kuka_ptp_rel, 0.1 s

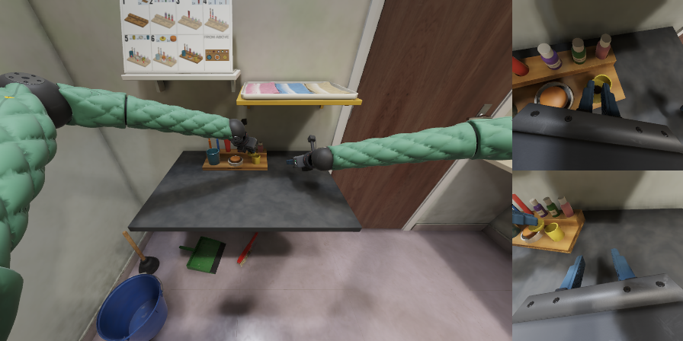R joints 111 50 -126 118 25 -38 -92, 839 -180 87, 79 31 -53, 37 -93 0, 49. L joints 109 31 -118 99 66 -40 -122, 919 22 102, 59 -30 -74, -46 -89 0, 14. Torso joints 538. Base. Head 0 34. Camera 152 -2 514, 82 0 -57, 0 -100 0

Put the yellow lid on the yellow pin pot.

L: PTP_REL {A1 -0.25, A2 -0.63, A3 0.10, A4 -0.75, A5 0.16, A6 0.14, A7 -0.37}
L: GRIP(0.0)
